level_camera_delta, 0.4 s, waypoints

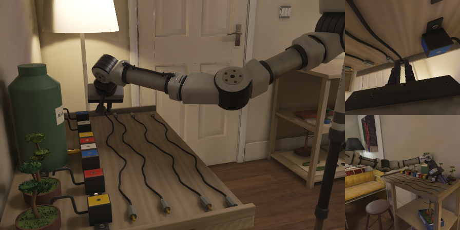R -232 320 1048, -19 73 65, -97 -5 -23, 12. Base. Camera 361, 0 31 95, 100 0 0

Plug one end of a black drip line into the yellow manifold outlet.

R497442455462529520488 B500500500
